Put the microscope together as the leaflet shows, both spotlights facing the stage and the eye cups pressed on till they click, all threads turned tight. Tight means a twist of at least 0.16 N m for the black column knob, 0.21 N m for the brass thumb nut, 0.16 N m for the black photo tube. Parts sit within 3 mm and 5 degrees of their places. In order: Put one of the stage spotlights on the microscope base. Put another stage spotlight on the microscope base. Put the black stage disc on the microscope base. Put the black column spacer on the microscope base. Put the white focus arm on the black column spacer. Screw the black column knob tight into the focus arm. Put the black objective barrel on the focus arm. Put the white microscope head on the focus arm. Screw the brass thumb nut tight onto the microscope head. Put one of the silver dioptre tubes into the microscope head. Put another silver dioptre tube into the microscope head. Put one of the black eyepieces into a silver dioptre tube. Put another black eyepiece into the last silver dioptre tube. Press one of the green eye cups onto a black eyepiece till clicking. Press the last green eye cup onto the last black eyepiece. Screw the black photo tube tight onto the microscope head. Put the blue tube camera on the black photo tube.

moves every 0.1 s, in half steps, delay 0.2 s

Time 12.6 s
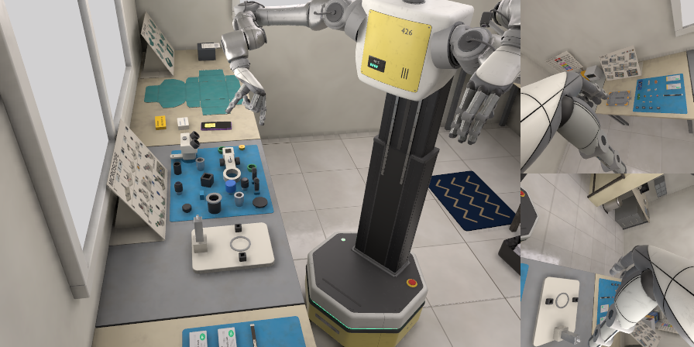C537 R491690586473591467589509454074t509490633i517612634m506547581r489543572e492640698 L606613445500600500571500570104t509510633i525388635m507387635r489387631e696615475

R520546607531494480500e519480535
R521536595527494482500e515482526
R520526583523496483500e514484522
R518516568519496488500e512486517
R516512554515496489500e507490512
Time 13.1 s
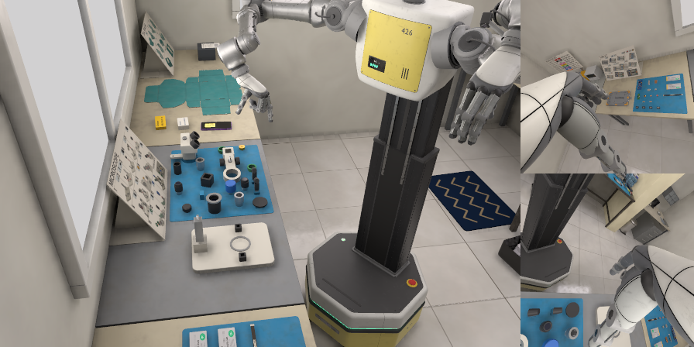C537 R498702614492599491592504461074t509490633i517612634m506547581r489543572e498634708 L606613445500600500571500570104t509510633i525388635m507387635r489387631e696615475

R513508540511496491500e504498505
R507504527508498494500
R504502515
R501500508502500499500
hold
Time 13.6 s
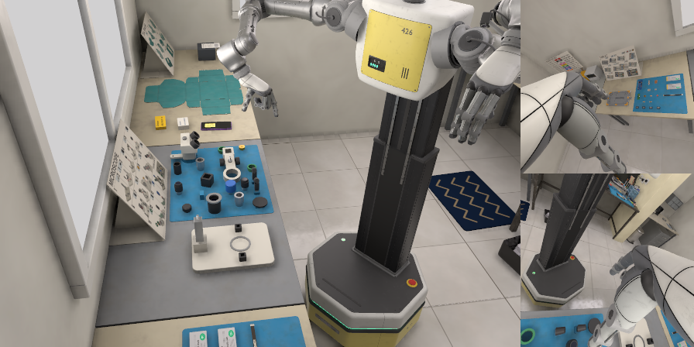C537 R502704624500600500593500463074t509490633i517612634m506547581r489543572e500632710 L606613445500600500571500570104t509510633i525388635m507387635r489387631e696615475

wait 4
R503498501
hold
hold
hold
R501520502500496500500t501504501i500493502 L495518504500504504500
R498544501500494500500t501507501i499489502 L485538506499510509500
R493568499500486500500t501510500i499487501 L472558512497516512500
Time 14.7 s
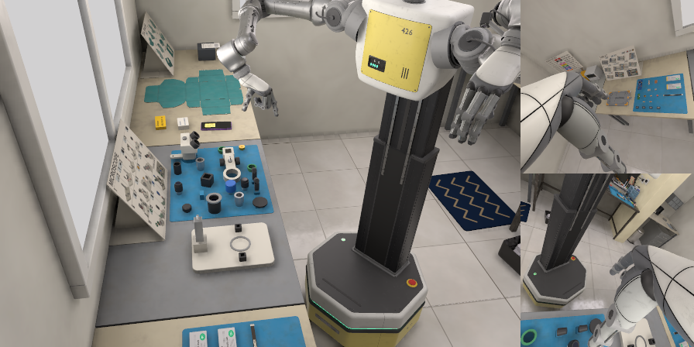C537 R502704624500600500593500463074t509490633i517612634m506547581r489543572e500633710 L606613445500600500571500570104t509510633i525388635m507387635r489387631e696616475

R490584496500478500500t502510500i500488500 L460570519496520515500
R487598495500470500500t501510500i500490500 L452582520497522519500
R487604495501468502500t501510500i500490500 L449588522496524521500
R488606497499466503500t502511500i500490500 L449590522496524521500
R490606498499466503500t502511500i500489500 L449590524495524519500e487604516
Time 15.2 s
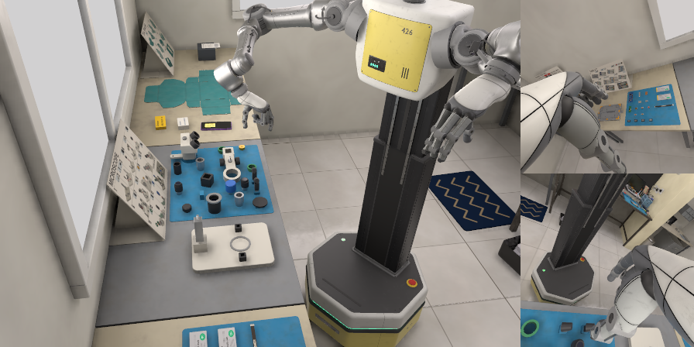C537 R500723623501600500598499479052t511503634i516595636m506547581r489543572e499650704 L597629449488599499580510559104t509510633i525388635m507387635r489387631e698630476

R493600499501470502500t502510500i500495500 L449590524495524519500e481606521
R495590498502474504500t501509500i500495500 L449590524496524521500
R497574499500480504500t499500500i500495499 L449590524496526521500
R500560500499486503500t500510498i501484497m500500497r500501498 L449590522496526521500
R502546504t500498500i500498500m501500500r500501500 L449590522496524521500
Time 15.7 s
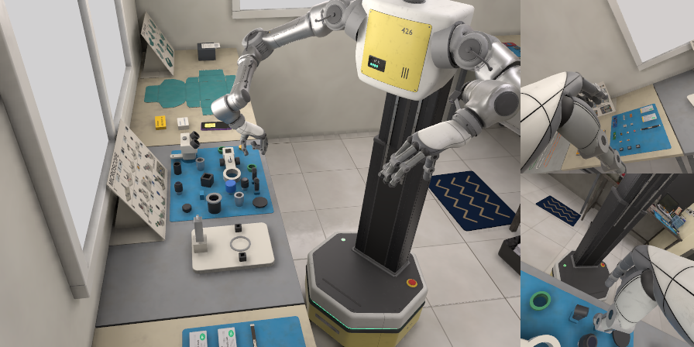C537 R497751622501600500600499507030t513519634i516583636m506547580r489543572e500669691 L582654454470595500588528539104t509510633i525388635m507387635r489387631e695656481

R502532504501498502500t500502500m500500501 L449592522495524519500
R501516502t500499501m500500502r500500501 L449590522495524519500
L446590521496524521500
L448592520496524521500
L448592520495524519500e461546521
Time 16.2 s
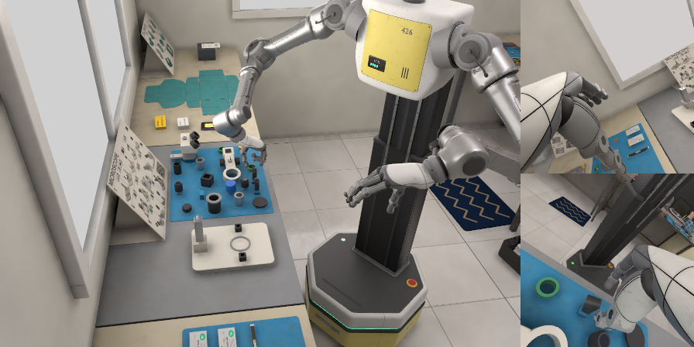C537 R496762622500600500599500513025t514521634i516579635m507547580r489544571e502675686 L565680461452588506587547514104t509510633i525388635m507387635r489387631e688679491

L448590520495524519500e451544519
L448590520495524519500e442542516
L447590518495524519500e430544519
L448590520495524519500
L450592519495524519500
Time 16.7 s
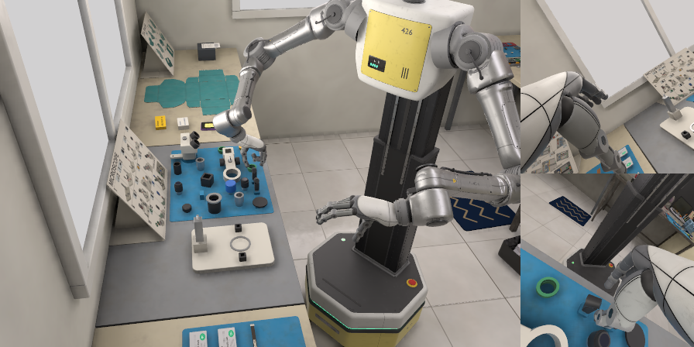C537 R496762622500600500599500513024t514522634i516579635m507547580r489544572e502675687 L552703466440579514579561495104t509510633i525388635m506387635r489387631e678688496

L455592517496522517500
L465588515497516512500
L476582510497510508500
L485572506498506505500
L494560502497504503500
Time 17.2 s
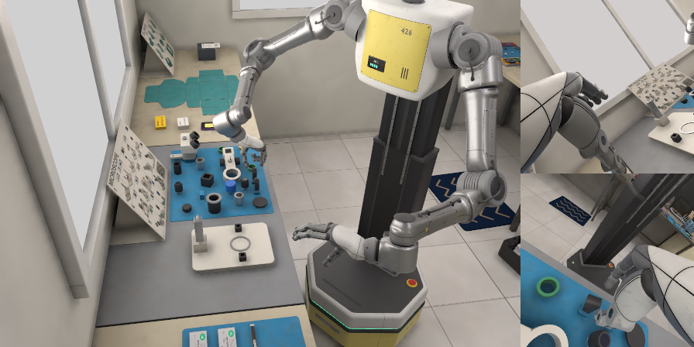C537 R496763622500600500599500513024t514522634i516579635m507547580r489544572e502675687 L538728471432568525565573479104t509510633i525388635m506387635r489387631e656699503

L498542501
L502530499
L503514501
L503504501
hold
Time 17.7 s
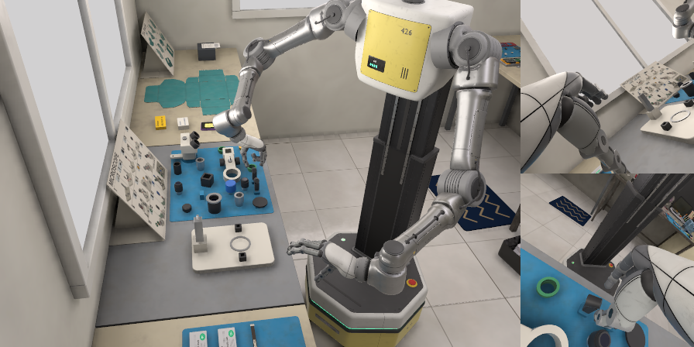C537 R496763622500600500599500513024t514522634i516579635m507547580r489544572e502675687 L535743472430566527562575476104t509510633i525388635m506387635r489387631e644700505

hold
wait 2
L504496500
R502498499 L507496501
hold
hold
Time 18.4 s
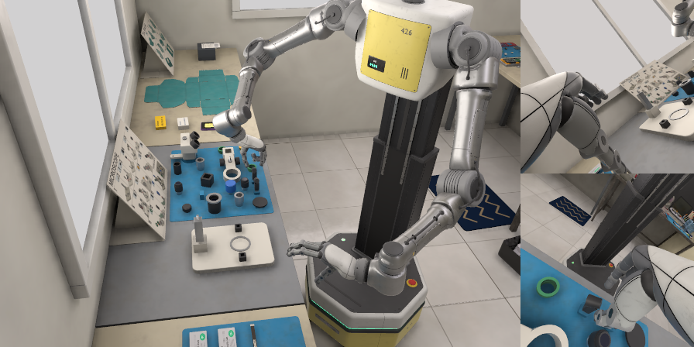C537 R496763622500600500599500513024t514522634i516579635m507547580r489544572e502675687 L536743472431567527562574476104t509510633i525388635m506387635r489387631e645700506

hold
R503518501500498500500t501504500i500497500
R502538504500496500500t501506500i500495500
R502544504500496500500
R501542502t501505500i500495500
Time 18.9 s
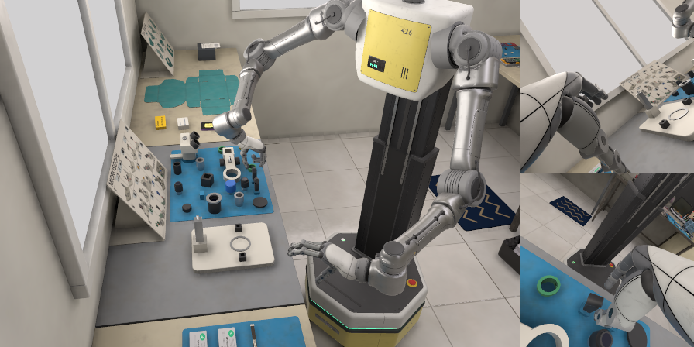C537 R496765622500600500599500514022t514524634i517578635m507547580r489544572e502676686 L536743472431567527562574476104t509510633i525388635m506387635r489387631e645700506

R503534501t501504500i500495500
R503524501t501504500i500495500
R503512501t501504500i500495500
R502502499500500500500t501504500i500495500
Ri500495500
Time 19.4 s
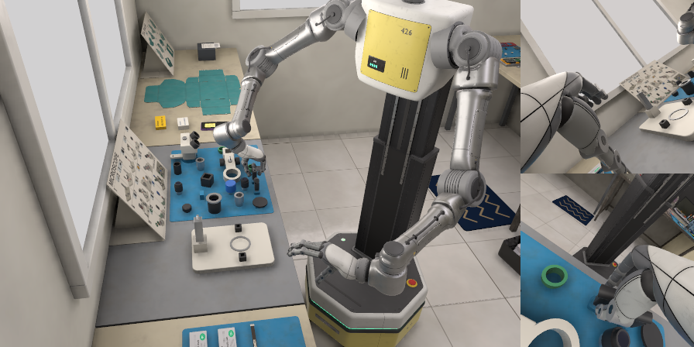C537 R496775623500600501599500515010t515532634i517569636m507547580r489544572e504681682 L536743472431567527562574476104t509510633i525388635m506387635r489387631e645700506

Rt500504500i500494500
Rt500501500i500499500
Rt500506499i501493498m500500499r500500499
Rt501512496i502487495m500500496r500500497
Rt502517494i503483493
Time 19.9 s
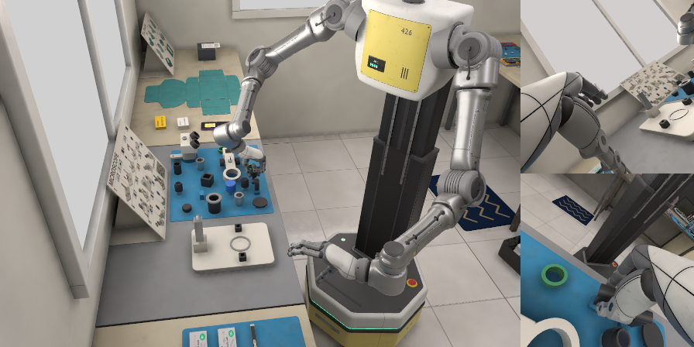C537 R496775622501600501599499515006t516534635i517566636m507547580r489544572e504681681 L536743472431567527562574476104t509510633i525388635m506387635r489387631e645700506

R503498501t502517494i503484494m500500496r500500497
Rt502518494i503484494m500500497r500500497
Rt501518494m500500497r500500497
Rt501517494m500500497r500500497
R503494501t501517494m500500497r500501497
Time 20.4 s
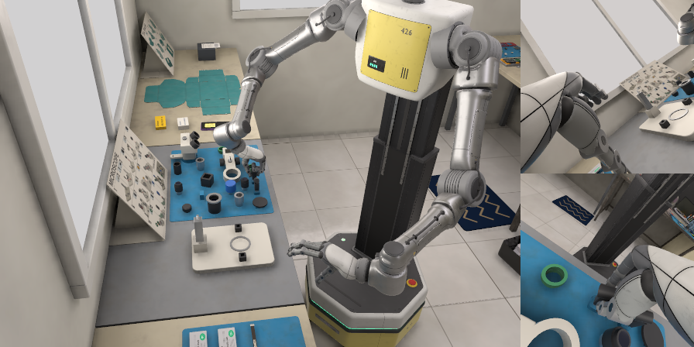C537 R496775622501600501599499515004t516535634i518564635m507547575r489544567e504681682 L536743472431567527562574476104t509510633i525388635m506387635r489387631e645700506

R500480500t501517494m500500497r500501497
R498464496500502500500t501517495m500500497r500501497
R498450490501512502500t501517495m500500497r500501497
R500444485501522502500t502517495m500500497
R499450478501530502500t502517494m500501498r500501498
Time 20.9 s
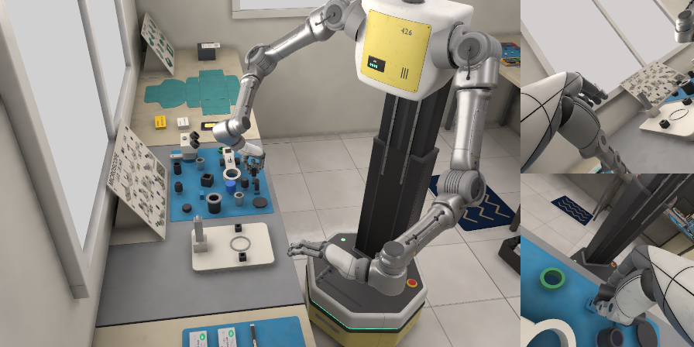C537 R496770622500600501599500514004t516535634i518564635m507547571r489545562e503680683 L536743472431567527562574476104t509510633i525388635m506387635r489387631e645700506

R499462477501536502500t502517494
R498470475503538501500t502517494m500501499
R498476475503538501500t502517495
R497480473501538502500t502517495
R497482473501538502500t502517495
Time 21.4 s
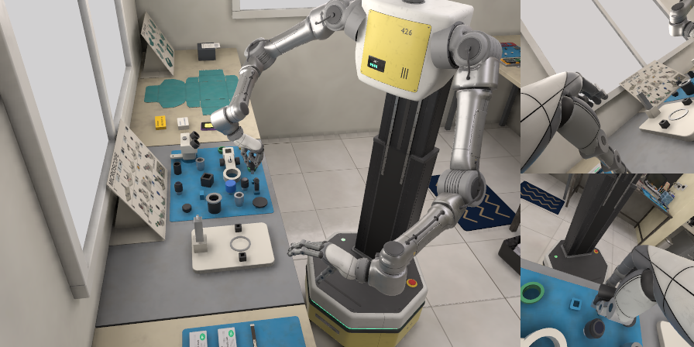C537 R495759615499600503598502480005t516535634i518564635m507549568r489546560e503675688 L536743472431567527562574476104t509510633i525388635m506387635r489387631e645700506

R497484473501538502500t502517494
R499484472503538501500t502517494
R497484473503538501500t502517494
R497488473501538502500t502517494
R496488471501538502500t502517495
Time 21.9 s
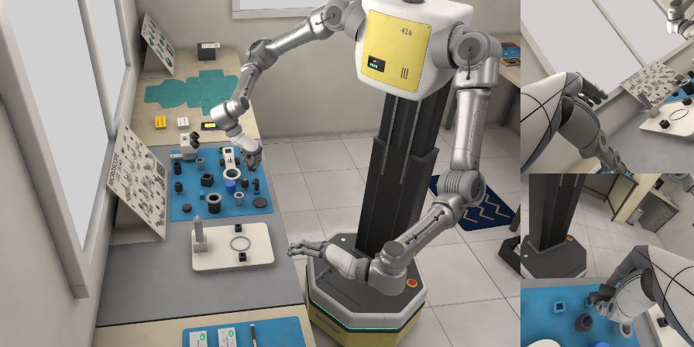C537 R493755608499600506585504447005t516535634i518564635m507549568r489546560e504676690 L536743472431567527562574476104t509510633i525388635m506387635r489387631e645700506

R498488470502538499500t502517495
R496490469502538499500
R496490469503538501500t502518494
R496492469503538501500
R498492470501538502500
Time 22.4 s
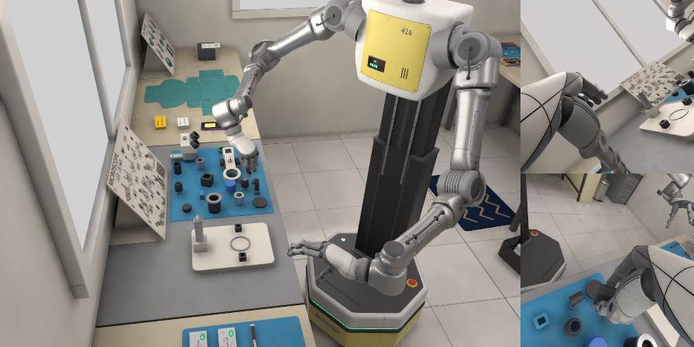C537 R491752600502600509560506421005t516535634i518564635m507549568r489546560e507679690 L536743472431567527562574476104t509510633i525388635m506387635r489387631e645700506

R498492470501538502500
R496494471502538499500
R496494469502538499500
R496496469503538501500
R497496468502536499500
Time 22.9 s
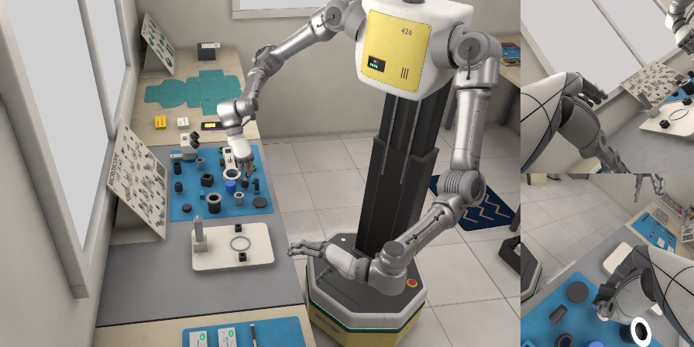C537 R490751591506599510529508405005t516535634i518564635m507549568r489546560e511684689 L536743472431567527562574476104t509510633i525388635m506387635r489387631e645700506

R496496469502538499500
R496496471502538499500
R498498470502538499500
R496498471502538499500
R496498469503538501500e533540466
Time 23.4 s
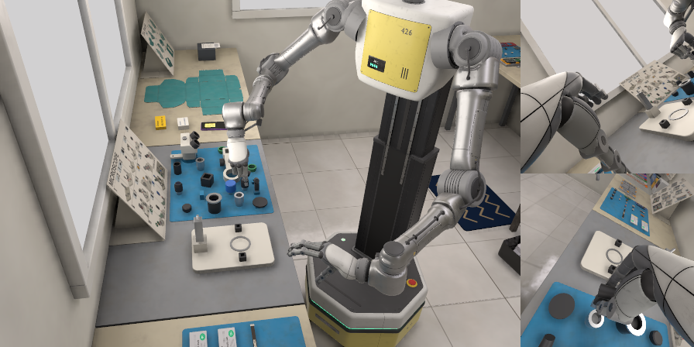C537 R488751584511599509498510400005t516535634i518564635m507549568r489546560e515690685 L536743472431567527562574476104t509510633i525388635m506387635r489387631e645700506

R496498469503538501500
R496500471502538499500
R495500472502536499500
R496502469500536500500
R496502469500538500500
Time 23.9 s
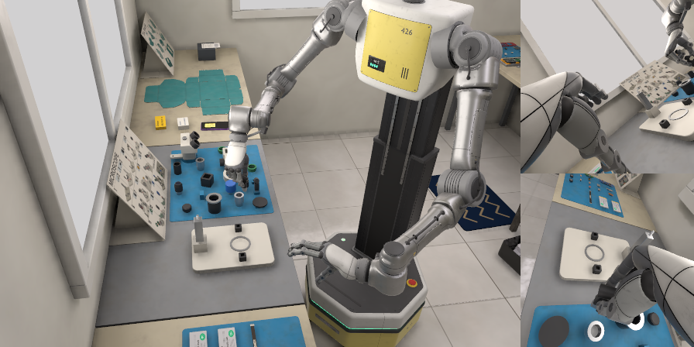C537 R487751575516599506463512408005t516535634i518564635m507549568r489546560e523700677 L536743472431567527562574476104t509510633i525388635m506387635r489387631e645700506

R496502471501538497500
R497502473501538497500
R496502471502538499500
R496504471502538499500
R496504471499538498500
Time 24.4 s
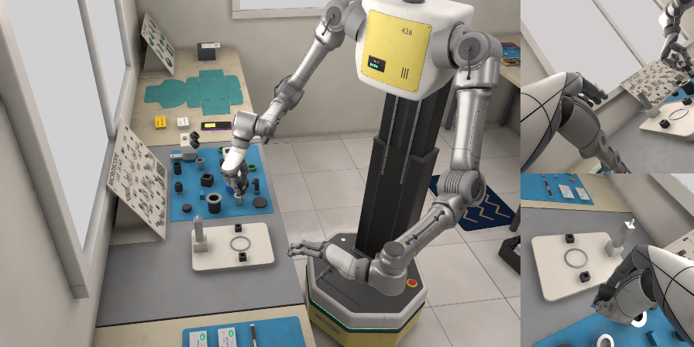C537 R485752566520598500431514429005t516535634i518564635m507549568r489546560e532709663 L536743472431567527562574476104t509510633i525388635m506387635r489387631e645700506

R496506471499538498500
R496506471502536499500
R496508471502536499500
R496510471500538500500
R497514468499536498500
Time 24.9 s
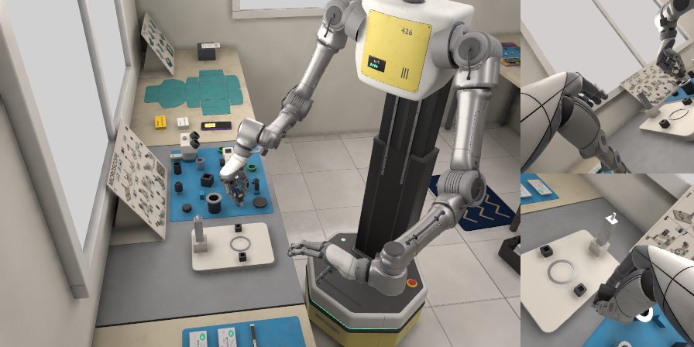C537 R483753559521597493413516454005t516535634i518564635m507549568r489546560e539713651 L536743472431567527562574476104t509510633i525388635m506387635r489387631e645700506

R497516467499532498500e503498451
R496524469500524500500e484492468
R495534474500518500500e475490478
R497534484500510500500e474490489
R499528494e484494498
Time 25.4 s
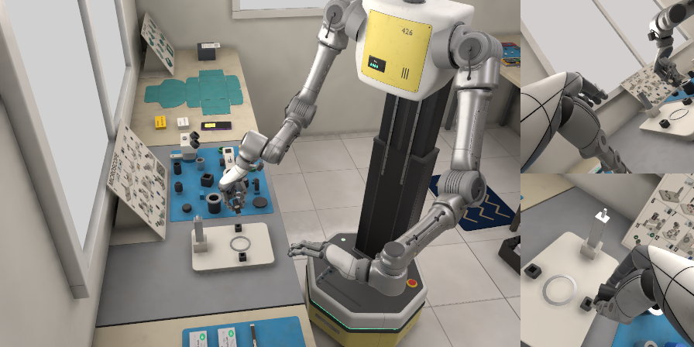C537 R482759550520597487403517480005t516535634i518564635m507549568r489546560e542714639 L536743472431567527562574476104t509510633i525388635m506387635r489387631e645700506

R501514502e493498499
hold
hold
hold
hold
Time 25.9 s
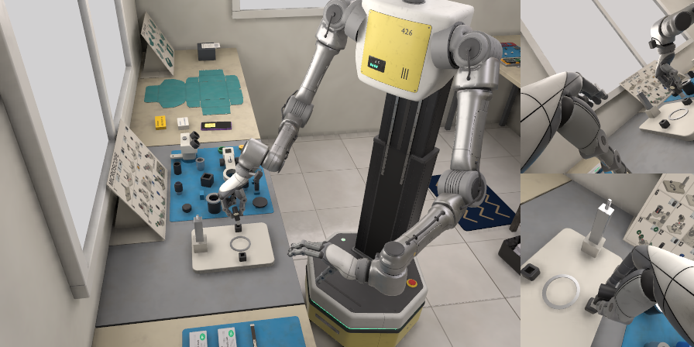C537 R482764548520597486403517483005t516535634i518564635m507549568r489546560e538713638 L536743472431567527562574476104t509510633i525388635m506387635r489387631e645700506

hold
R499498503
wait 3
R502500504498502501500
R500504504497504499500t504518494i502485495
R500506504497506497500
R500506504495506498500
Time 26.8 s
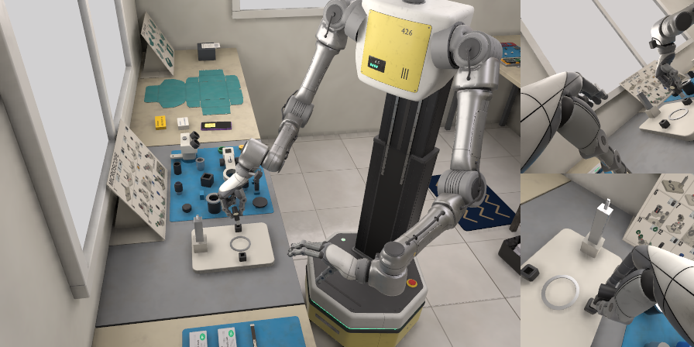C537 R481764548520597485403517484005t516536634i518564635m507549568r489546560e539713639 L536743472431567527562574476104t509510633i525388635m506387635r489387631e645700506

R502506504496506500500
R501504502
R501502502 L501496502
R499500503
R498500505
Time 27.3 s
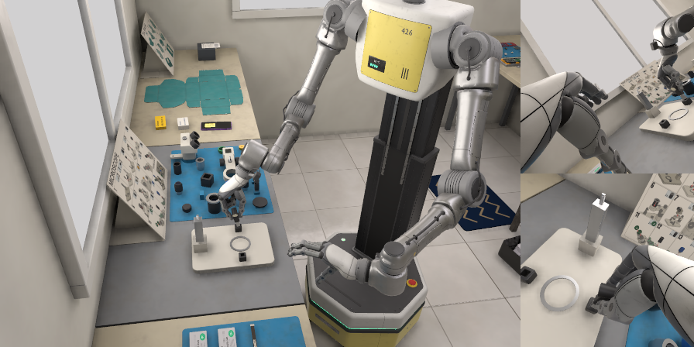C537 R481766549520596482402518488004t516536634i517565636m507549568r489546560e540713639 L536743472431567527562574476104t509510633i525388635m506387635r489387631e645700506

R496498506
hold
R499500503
R503500501503500503500
R507500497509500511500
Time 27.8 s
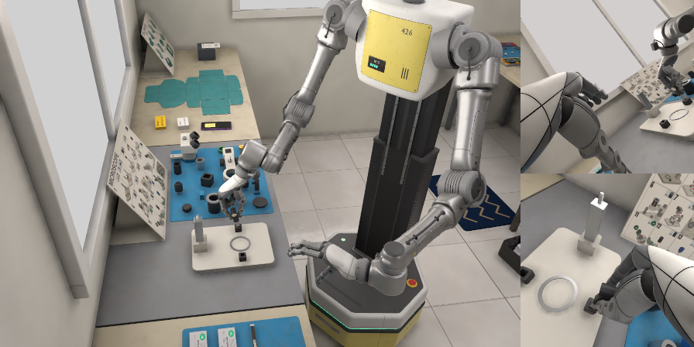C537 R480766549520596482402518488004t516536634i517565636m507549568r489546560e540713639 L536743472431567527562574476104t509510633i525388635m506387635r489387631e645700506

R512500493513500520500t504516495i502483494e500498485
R516500491514500522500e488494488
R512502493512500519500e485492489
R509506496511500515500e492496486
R506508499508500509500
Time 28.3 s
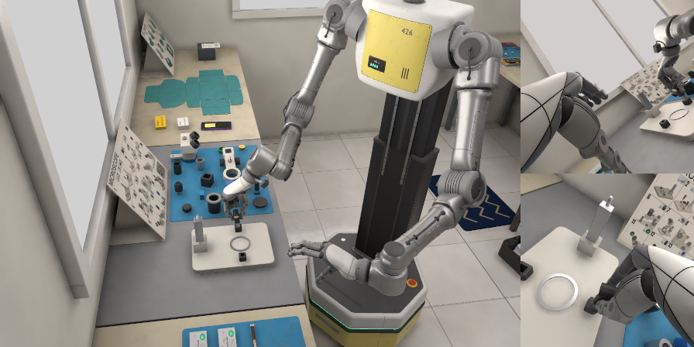C537 R482767548505600492401504489004t516536634i517565636m507549568r489546560e539712637 L536743472431567527562574476104t509510633i525388635m506387635r489387631e645700506

R504508500
R503510501
R501512502
R501510502
R501506502
